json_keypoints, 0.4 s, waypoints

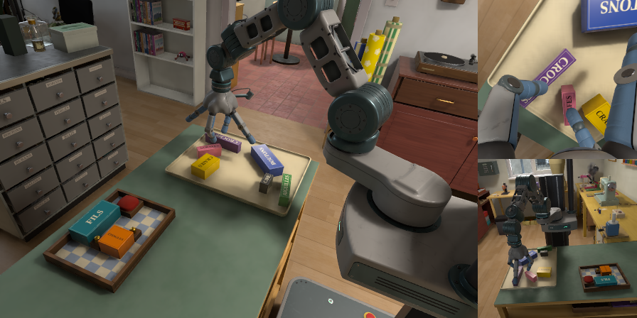R 615 -177 75, -1 0 -100, 6 100 0, 48, tips 0 -33 157, 124 0 138, 0 34 158, -124 0 138. Base. Camera 229 616 605, 29 -76 -58, -91 -41 8
{"arm": {"points": [615.4, -177.4, 195.2, 612.5, -210.8, 75.1, 616.9, -142.9, 75.3], "thumb": [0.0, -33.4, 157.1], "index": [124.0, 0.0, 138.2], "middle": [0.0, 33.7, 157.6], "ring": [-124.4, 0.0, 137.8]}, "base": [0.0, 0.0, 0.000]}

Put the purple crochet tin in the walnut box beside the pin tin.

{"arm": {"points": [614.6, -211.5, 188.5, 611.8, -245.6, 68.5, 616.9, -177.6, 68.5], "thumb": [0.0, -33.2, 157.0], "index": [123.6, 0.0, 138.7], "middle": [0.0, 33.5, 157.4], "ring": [-124.5, 0.0, 137.5]}, "base": [0.1, 0.0, 0.000]}
